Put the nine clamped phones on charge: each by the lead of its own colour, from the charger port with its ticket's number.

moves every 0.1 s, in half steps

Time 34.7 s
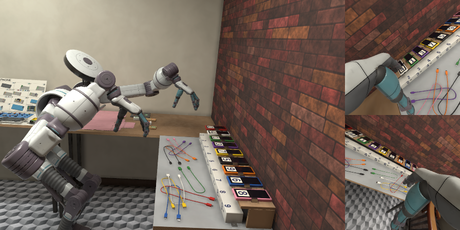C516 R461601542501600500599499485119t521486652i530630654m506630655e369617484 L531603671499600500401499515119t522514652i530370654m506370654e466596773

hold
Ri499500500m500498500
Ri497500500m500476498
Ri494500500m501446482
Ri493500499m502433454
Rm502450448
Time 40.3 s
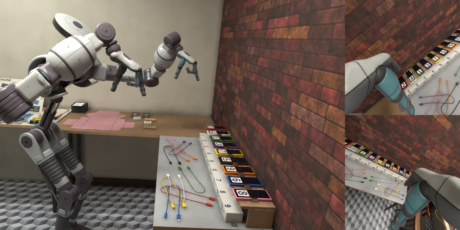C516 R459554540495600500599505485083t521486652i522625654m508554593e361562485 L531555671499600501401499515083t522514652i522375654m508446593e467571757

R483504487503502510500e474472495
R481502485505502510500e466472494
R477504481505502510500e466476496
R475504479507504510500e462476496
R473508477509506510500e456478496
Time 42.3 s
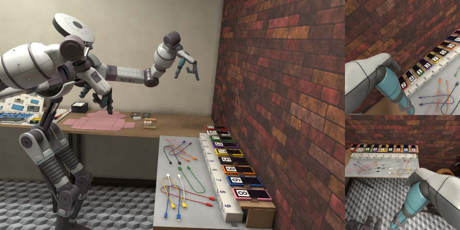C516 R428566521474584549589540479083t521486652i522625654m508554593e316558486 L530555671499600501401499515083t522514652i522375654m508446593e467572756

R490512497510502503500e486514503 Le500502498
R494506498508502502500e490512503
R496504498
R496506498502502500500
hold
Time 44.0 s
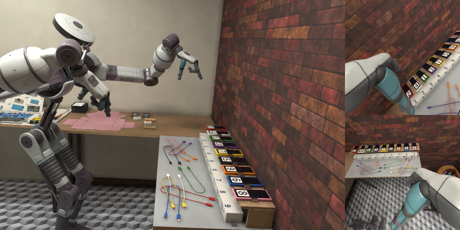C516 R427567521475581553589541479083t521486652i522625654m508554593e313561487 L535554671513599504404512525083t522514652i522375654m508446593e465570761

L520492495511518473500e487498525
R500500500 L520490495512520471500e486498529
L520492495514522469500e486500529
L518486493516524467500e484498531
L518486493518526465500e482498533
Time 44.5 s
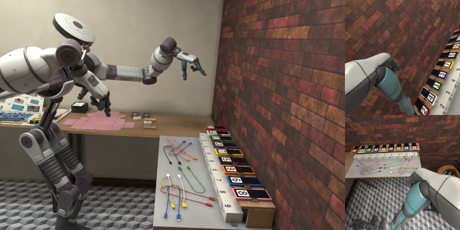C516 R427567521475581553589541479083t521486652i522625654m508554593e313561487 L543551669543590512418533547083t522514652i522375654m508446593e462569767

L516480491520528461500e478496537
L512482493524528459500e476496539
L508476496526528455500e472492544
L506472500529528452500e470492546
L500466504531528450500e467490548
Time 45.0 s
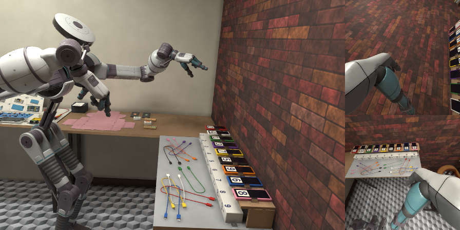C516 R427567521475581553589541479083t521486652i522625654m508554593e313561487 L547544668577562514450545574083t522514652i522375654m508446593e455567777

L497464510535526448500e461488552
L493458520539524444500e455484557
L488452529543522442500e449482561
L480448535545520437500e443480561
L472442538548518435500e437476564
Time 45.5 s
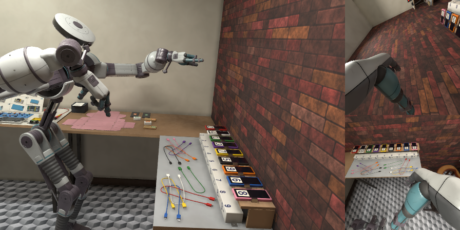C516 R427567521475581553589541479083t521486652i522625654m508554593e313561487 L545529673599509509489527596083t521514652i522375654m508446593e443562792

L464448542552516435500e433476562
L456450540556516433500e427478564
L448454539558514431500e427476556
L440462533560514429500
L434472530562514430500
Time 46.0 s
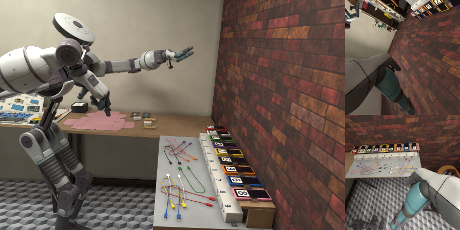C516 R427567521475581553589541479083t521486652i522625654m508554593e313560487 L532513682584449482504474596083t521514652i522375654m508446593e424556808

L429490528562512430500
L425500528562512430500
L425516528562514432500
L424526530564516434500e428490534
L426540532565516436500e430490530
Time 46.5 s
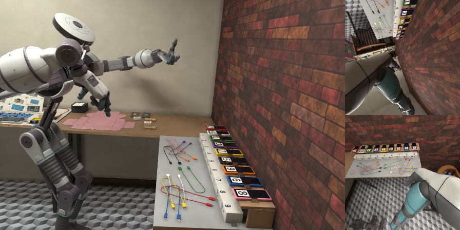C516 R427567521475581553589541479083t521486652i522625654m508554593e313560487 L509515687539433436482427566083t521514652i522375654m508446593e404553819

L430546536563516438500e433496526
L436554542561518441500e439500521
L441554547561520441500
L447558555561522443500
L453560561559524447500
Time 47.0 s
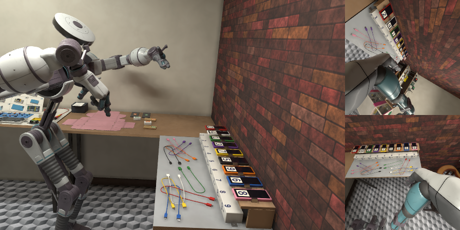C516 R427567521475581553589541479083t521486652i522625654m508554593e313560487 L490531698496472404445420526083t521514652i522375654m508446593e387553824

L460556566557524451500
L466554572554526455500e468506508
Re502504502 L470550576552526459500e472512506
L472548578550524465500
L474542582546524469500
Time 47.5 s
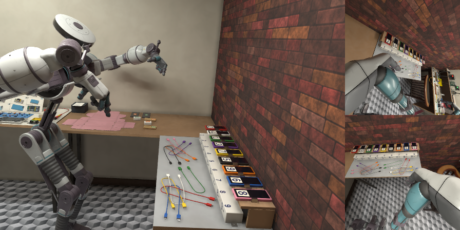C516 R427567521475581553589541479083t521486652i522625654m508554593e313561487 L478549718473527407420440506083t521514652i522375654m508446593e377555826

L476540581543524474500
L478536581541524478500
L480532579537522482500
L480528575533520486500
L480524569532518490500
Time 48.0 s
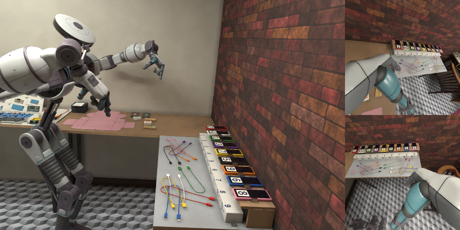C516 R427567521475581553589541479083t521486652i522625654m508554593e313561487 L472560738465560428411454504083t521514652i522375654m508446593e369555827

L482520565528516492500
L485518559524514495500
L485514551522512495500
L486512543518512497500
L488508535514510499500
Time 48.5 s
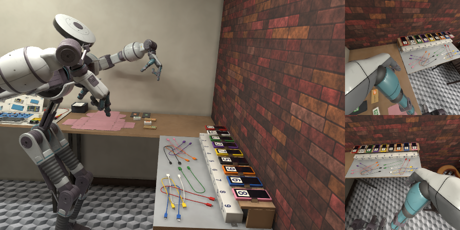C516 R427567521475581553589541479083t521486652i522625654m508554593e313561487 L467566755461577449409458506083t521514652i522375654m508446593e365555828

L492506529512506499500
L495504520508504500500
L497502512504504500500
L498502504
hold
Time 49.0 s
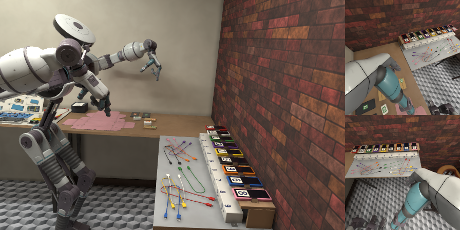C516 R427567521475581553589541479083t521486652i522625654m508554593e313561487 L465567762459580457409458508083t521514652i522375654m508446593e364555828

hold
hold
B501499500
B503497501
B507492503
B511487506
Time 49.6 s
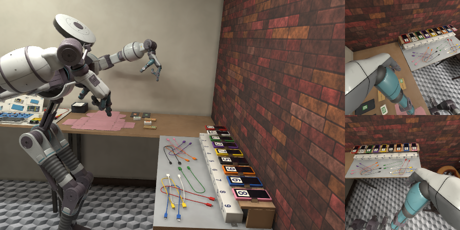C516 R429566520474581553589541480083t521486652i522625654m508554593e315561485 L465568761459580456409458508083t521514652i522375654m508446593e364555826

B516482508
B520478509
B523475510
B526472511
B528469513
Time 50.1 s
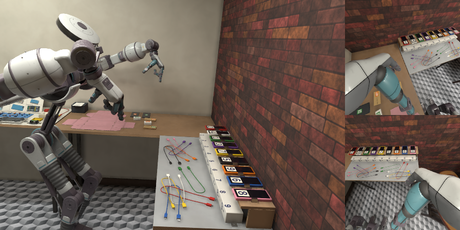C516 R444567508472581552590541483083t521486652i522625654m508554593e330561471 L471567750461580455409458504083t521514652i522375654m508446593e367555813

B530466514
B532465515
B534464515
B534463515
B534463515
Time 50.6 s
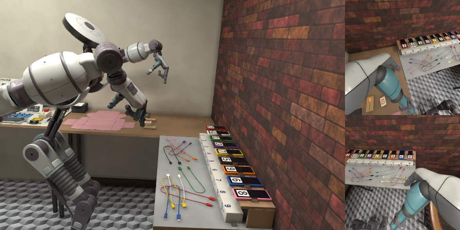C516 R465567494470581550590541488083t521486652i522625654m508554593e355561450 L480567737463580453409458500083t521514652i522375654m508446593e373555793

B533464515
B532465515
B530466514
B528469513
B525472511
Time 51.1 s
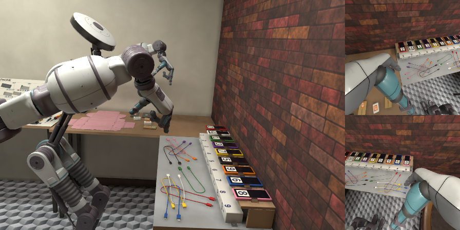C516 R490567479467581549591541493083t521486652i522625654m508554593e381561430 L491567723466580451409458494083t521514652i522375654m508446593e380555774

B522476510
B519479509
B515483507
B511488505
B507493503
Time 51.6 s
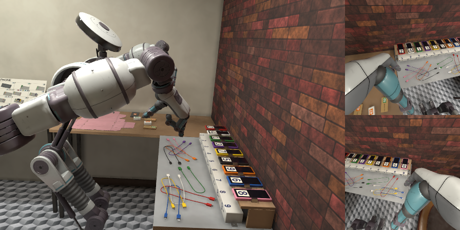C516 R502567473465581548591542496083t521486652i522625654m508554593e396561420 L496567717467580450410458492083t521514652i522375654m508446593e385555764

hold
hold
R496498504500500500500
hold
hold
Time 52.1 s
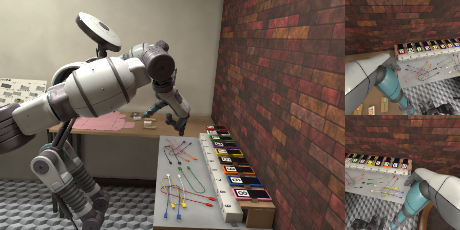C516 R502567473465581548591542496083t521486652i522625654m508554593e397561419 L496567717468580450409458492083t521514652i522375654m508446593e385555763

hold
Rt500503501i499496501 L509514483502498500500t500497501i499504501
Rt500506501i499493500 L516528469504498500500t500494501i499507500
Rt500510501i500490500 L525546451508496500500t500490501i500510500
Rt500511500i500491499 L534558434510494497500t500489500i500509499
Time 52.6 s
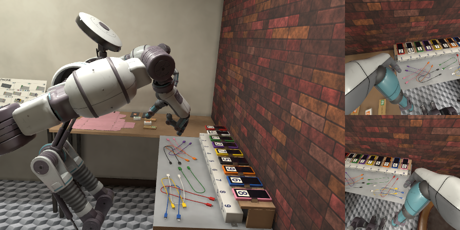C516 R502567473465581548591542496070t522494653i522616655m508554593e397561419 L500575709469582453410459488070t522506653i521384655m508446593e388554764

Rt500511500i500491499 L538564426512492497500t500489500i500509499
Rt500510500i500491500 L538566424514490497500t500490500i500509500
Rt500511500i500490496 L540566424516488495500t500489500i500510496
Rt500510499i501490490 L540566424518488493500t500490499i501510490
Rt500510493i502490485 L538566424518488493500t500490493i502510485
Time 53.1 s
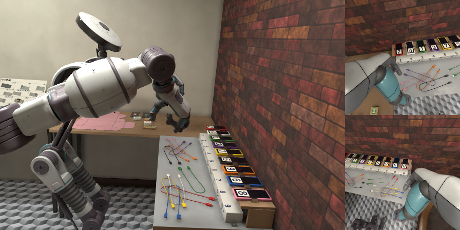C516 R502567473465581548591542496048t522509653i522601650m508554593e397561419 L510591691475589461410464475048t522491653i522399650m508446593e402555765

Rt502511486i503491485 L538566424518486493500t502489486i503509485
Rt502511482i502491490 L538566424520484493500t502489482i502509490
Ri502490496 L540566422520484493500i502510496e609516486
Rt500506493i501490499 L540566422520486493500t500494493i501510499e621516475
Rt500507498i501495500 L540564422520486493500t500493498i501510500
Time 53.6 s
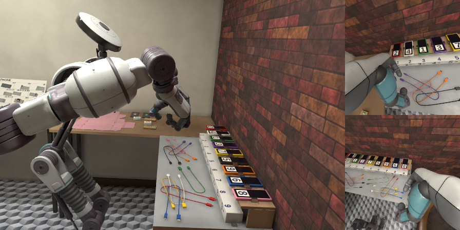C516 R502567473465581548591542496025t524524634i525585635m508554593e397561419 L521610670484595474413474458025t524476634i525415635m508446593e430559761

Rt500510499i500495500 L538566424518484491500t500490499i500505500
Ri500496500 L538566424518484491500i501505500
Rt500507500 L538568422518486491500t500493500
Rt500501500i500498500 L538568422518486491500t500493500
Rt500501500 L538568424516486491500t501498499i501506498m500500498e616540421
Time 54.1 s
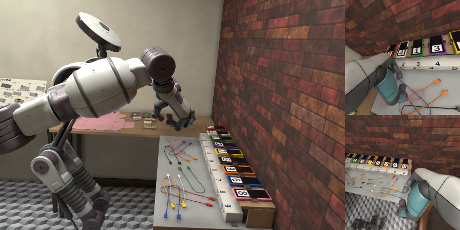C516 R502567473465581548591542496012t524535634i526579635m508554593e397561419 L533630648495599490419490442008t524463634i527423635m508446593e464569746

Rt500502500 L538566424514488493500t500503500i500501500m500499500
Rt500500499i500498499 L534562432512490493500t500501500
Rt501504498i501494498m500500497 L529556440510490493500i500499500m500500501
Rt500499500i500499500m500501500 L524554455508492494500t501490496i501508496m500500498e555524441
Rt500504499i500498499m500500499 L518552465506494496500t500499500i500499500m501500500e545502451
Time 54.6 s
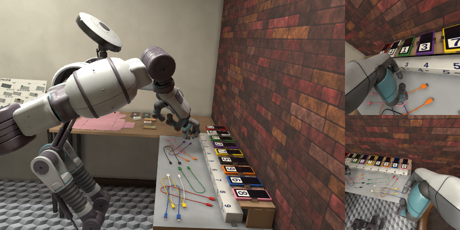C516 R502567473465581548591542496008t524537633i526576635m508554592e397561419 L541646633501600499424500434003t525460632i527428633m508446592e487579726

Rt500500501i499504501m500500502 L511556475506496496500t500498500i500499501e534504462
Rm500500501 L507558484504496496500t499502502i499495503m500500501e526502468
L503564490502498498500e521498477
L504558496e511506483
L500554500i500499500
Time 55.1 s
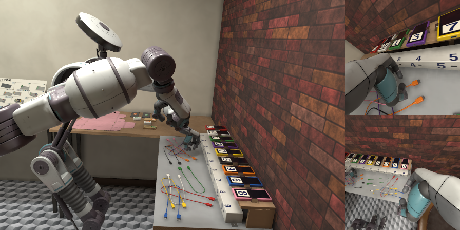C516 R502567473465581548591542496009t524537633i526579635m508554593e397561419 L543662629503600502426503433006t524461633i526423636m508446592e494580718

L500542502
L498524500
hold
L500500500
hold
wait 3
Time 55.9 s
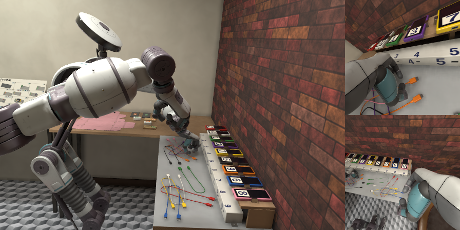C516 R502567473465581548591542496009t524537633i526579635m508554593e397561419 L542666629503600501426503433007t524461633i527423636m508446592e493582718

L502502500
L504506498
L504508496
L504510496500498500500
L506510496
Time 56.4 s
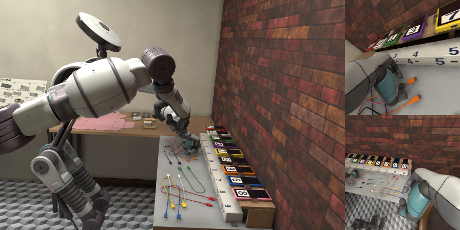C516 R502567473465581548591542496009t524537633i526579635m508554593e397561419 L543668629503600501426503432007t524461633i527423636m508446592e494583717

L506510496
L504508496502500500500
L502510498
L502512498
L502512500
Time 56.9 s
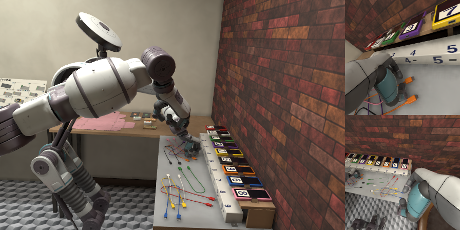C516 R502567473465581548591542496009t524537633i526579635m508554593e397561419 L544671628503600502427503432007t524461633i527423636m508446592e495585715

L500510500
L500510500
L500512498
L500512498
L500500500
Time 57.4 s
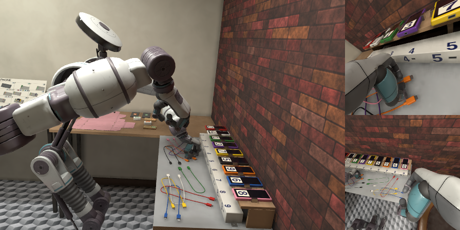C516 R502567473465581548591542496009t524537633i526579635m508554593e397561419 L544673628503600502427503432006t524461633i527423635m508446592e495586714

Lt501500500
hold
hold
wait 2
L498496500t500498500i500502500
L498494500t500495500i501505500
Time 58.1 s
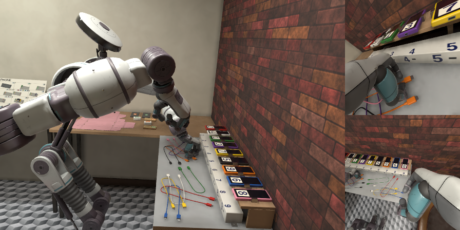C516 R502567473465581548591542496009t524537633i526579635m508554593e397561419 L544672628503600502427504432005t524460633i527424636m508446592e495586714

hold
Lt500496500i501505500
Lt500497500i500505500
Lt500497500i500505500
Lt500497500i500505500
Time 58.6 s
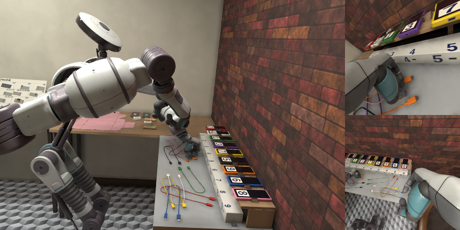C516 R502567473465581548591542496009t524537633i526579635m508554593e397561419 L544672628503600502427503432000t524454633i527432636m508446592e495586715

Lt500496500i501504500
Lt500496500i500503500
Lt500499500i500501500
Lt501493496i501509495m500500499
Lt503484490i504517489m500501496
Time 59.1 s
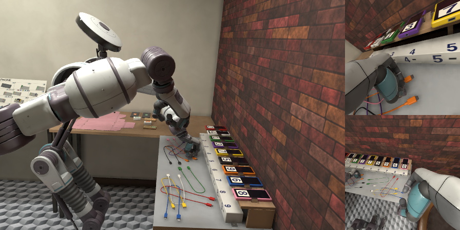C516 R502567473465581548591542496009t524537633i526579635m508554593e397561419 L544672628503600502427504432000t524452633i528434636m508446592e495586715

Lt503477485i505522483
Lt504478487i505521485m500500496
Lm500500496
Lm500500496
Lt504480488i505519487m500500496
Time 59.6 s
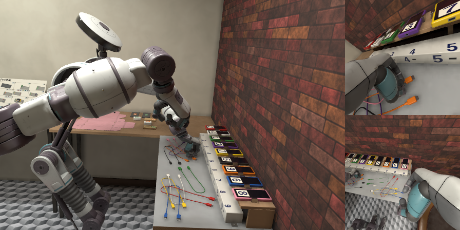C516 R502567473465581548591542496009t524537633i526579635m508554593e397561419 L544672628503600502427503432000t524449632i528437635m509446586e495586715

Lt503483491i504516490m500500496
Lt503487493i503513492m500500496
Lt502489494i502511493m500500498
Lt501496497i501503496m500500503
Lt500505500i499493499m500499508
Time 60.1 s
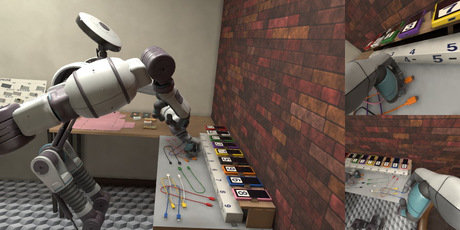C516 R502567473465581548591542496009t524537633i526579635m508554593e397561419 L544672628503600502427503432000t524450632i529436635m509446582e495586715

Lt500509502i498489501m500500508
Lt500509502i498490501m500499508
Li499494501m500500503
Lm500500503
hold
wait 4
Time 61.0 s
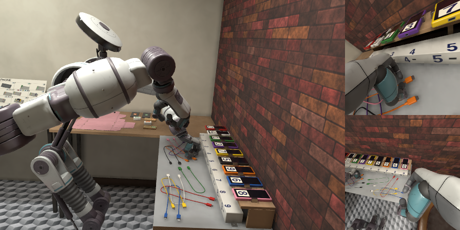C516 R502567473465581548591542496009t524537633i526579635m508554593e397561419 L544672628503600502427503432004t524459633i527425635m509446593e495586715

L500490500
L500472500
L498458500
L498454500
L500464500
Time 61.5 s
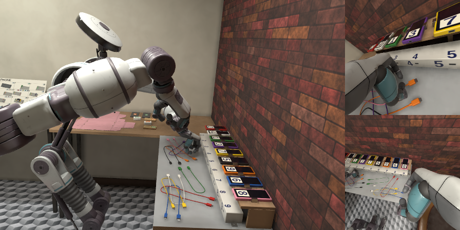C516 R502567473465581548591542496009t524537633i526579635m508554593e397561419 L544666628503600502426504432004t524459633i527425635m509446593e495582716

L500482500
hold
hold
L496510504t500501500i500499500
L492516508t500502500i499498500
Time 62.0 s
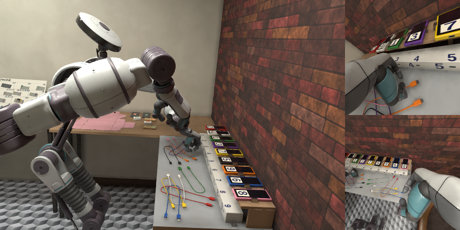C516 R502567473465581548591542496009t524537633i526579635m508554593e397561419 L544662628503600502427503432004t524459633i527424635m509446593e495581716

L492520508
L496518508t500501500i500499500
hold
hold
hold
L498502500
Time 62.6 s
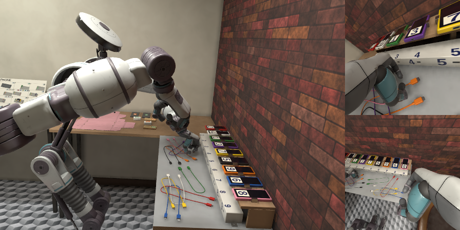C516 R502567473465581548591542496009t524537633i526579635m508554593e397561419 L543666630503600502427503432006t524461633i527423635m509446593e493583717

L500504498498498500500
L502508494
L504508492500496500500
L504508492
L504508492500496500500
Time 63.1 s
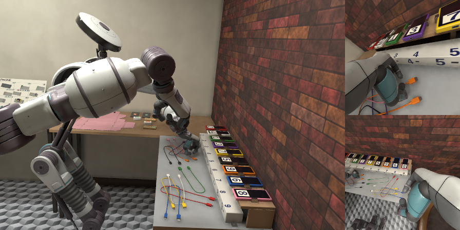C516 R502567473465581548591542496009t524537633i526579635m508554593e397561419 L543668629503600502428503431006t524461633i527423635m509446593e494584716

L504510494
L504510496
L502510498500498500500
L502510496
L500510496
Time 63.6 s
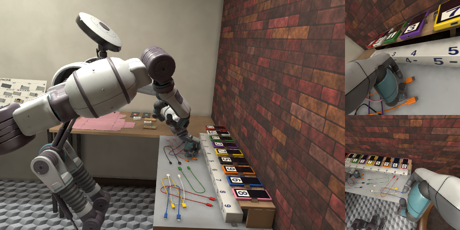C516 R502567473465581548591542496009t524537633i526579635m508554593e397561419 L544671627502600502430503429006t524461633i527423635m509446593e495586714

L500512498
L500512500
L500512500
L500512500
L500500500
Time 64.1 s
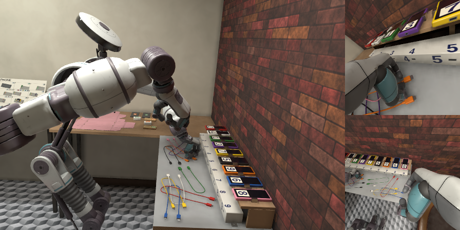C516 R502567473465581548591542496009t524537633i526579635m508554593e397561419 L544673627502600501430503429005t524460633i527423635m509446593e495587713

hold
hold
hold
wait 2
L500498502t500498500i500502500
L500498504t500495500i500505500
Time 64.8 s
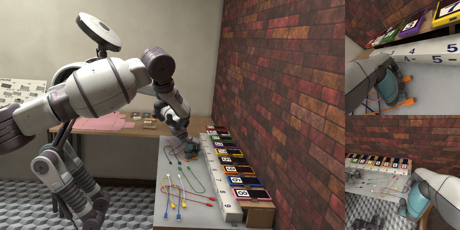C516 R502567473465581548591542496009t524537633i526579635m508554593e397561419 L544673627502600502430503429006t524460633i527423635m509446593e495587713

hold
Lt500496500i500505500
Lt500497500i500505500
Lt500497500
Lt500497500i500505500
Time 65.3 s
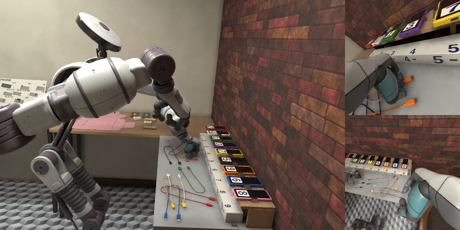C516 R502567473465581548591542496009t524537633i526579635m508554593e397561419 L544672627502600502430503429000t524454633i527431635m509446593e495587713

Lt500496500i500504500
Lt500496500
Lt500501500i500501500
Lt501495496i501507496m500500498
Lt502488493i503512492m500501496
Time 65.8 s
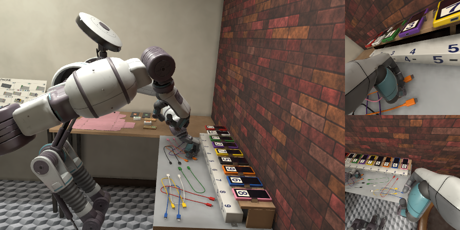C516 R502567473465581548591542496009t524537633i526579635m508554593e397561419 L544672627502600502430503429000t524452633i528434636m509446593e495587713

Lt503482490i504517489
Lm500500496
Li500515491m500500496
Lt505482490i503516490m500500496
Lt505483490i503515491m500500496
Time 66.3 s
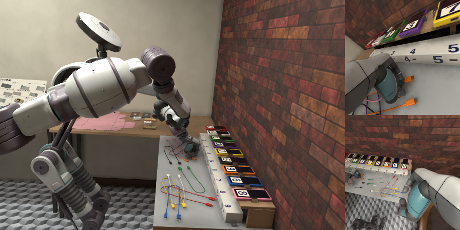C516 R502567473465581548591542496009t524537633i526579635m508554593e397561419 L544672627502600502430503429000t522451633i528436635m509446587e495587713

Lt504485492i502513493m500500496
Lt504488494i502510494
L500494500t503490495i501508496m500499499
L500482502t502493496i499506497m500499501
L500466502500498498500t502495497i499504498m500499503e504476504
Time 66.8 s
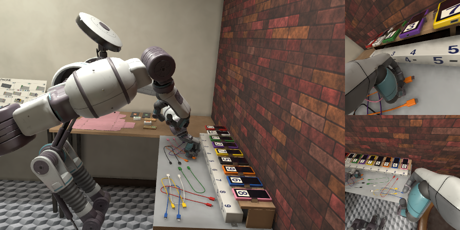C516 R502567473465581548591542496009t524537633i526579635m508554593e397561419 L544671627502600502430503429000t522452634i529436635m509446583e495586714

L500454502500496500500m500500504e512454501
L499450512500484500500m500500504e518438497
L500450534500466500500e516432497
L501462552500450502500m500500502e514430497
L501476562500442502500e514428493
